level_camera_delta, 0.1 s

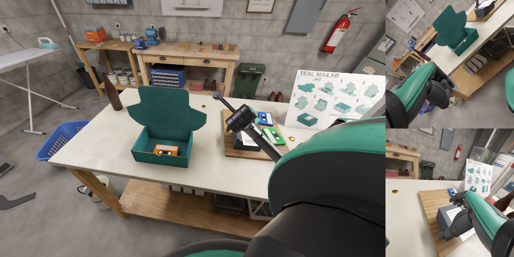R 188 384 453, -6 90 43, 76 -24 60, 88, tips 15 -5 124, 21 98 125, 4 98 125, -13 99 122, -27 97 106. L -393 318 60, 3 100 9, -34 9 -94, 0, tips 21 -44 80, 17 -48 125, 6 -43 74, -10 -40 66, -23 -38 59. Base. Head -30 42. Camera 1439, 1 68 73, 100 -1 0

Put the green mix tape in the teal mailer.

R552499521502516502499t500500500i500499500m500500500r500500500l500502500 L500500500t500500500i500500500m500500500r500500500l500500500 B500500500
